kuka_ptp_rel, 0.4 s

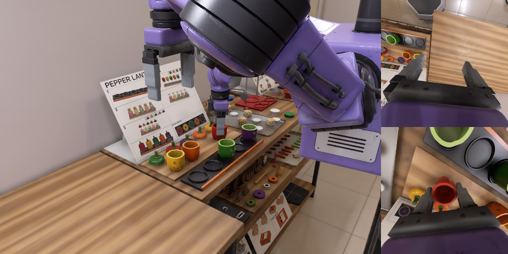R joints 103 43 56 104 -66 -75 45, 485 -187 853, 0 0 -100, -55 84 0, 55. L joints 162 61 44 120 -16 -115 78, 383 259 1153, 0 0 -100, 13 99 0, 94. Torso joints 758. Base. Camera 31 760 1341, 48 -77 -42, -86 -52 -2

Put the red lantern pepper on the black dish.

R: PTP_REL {A1 7.74, A2 -0.99, A3 1.28, A4 3.08, A5 8.30, A6 -5.88, A7 11.21}
R: GRIP(52.5)
L: PTP_REL {A1 0.06, A2 0.07, A3 -0.03, A4 0.00, A5 0.03, A6 -0.07, A7 0.00}
